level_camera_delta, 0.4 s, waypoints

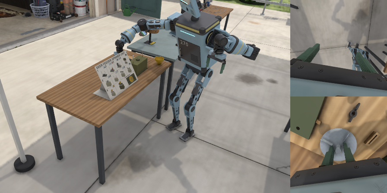R -207 1109 2270, -1 100 0, 93 0 36, 28. L 528 752 1521, 0 100 0, -64 0 77, 110. Base. Camera 1134, 3 55 83, 100 -5 0

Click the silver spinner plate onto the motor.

R500500500500500500475 L500500500 B500500500
